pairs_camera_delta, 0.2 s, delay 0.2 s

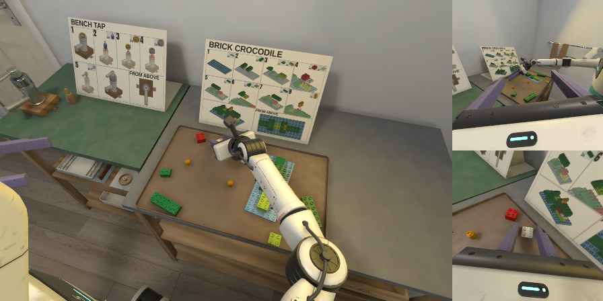R -24 -38 860, -35 -15 92, 89 -37 27, 45. L -420 20 526, 96 -17 20, 26 56 -78, 128. Base. Camera 692, -1 -60 -80

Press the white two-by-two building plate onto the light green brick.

R: position x=+1 y=+4 z=+5 rotation rx=+0.1 ry=+0.1 rz=+0.0 grip=-40 | L: position x=+0 y=+0 z=+0 | base forward=+0 left=+0 turn_left=+0.0
